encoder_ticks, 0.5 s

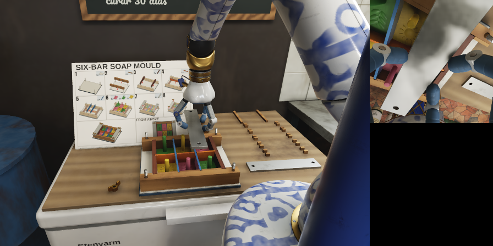R joints -53 30 -36 108 23 48 98, 463 178 983, 1 0 -100, -4 -100 0, 49, tips 0 -39 138, 23 17 132, -25 17 134. Torso joints 584. Base. Camera -184 301 1336, 88 -11 -46, -12 -99 1
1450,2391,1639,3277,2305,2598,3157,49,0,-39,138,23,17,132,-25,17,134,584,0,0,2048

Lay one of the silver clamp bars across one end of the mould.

1317,2434,1672,3179,2300,2652,3328,34,0,-29,135,21,12,131,-21,12,132,584,0,0,2048
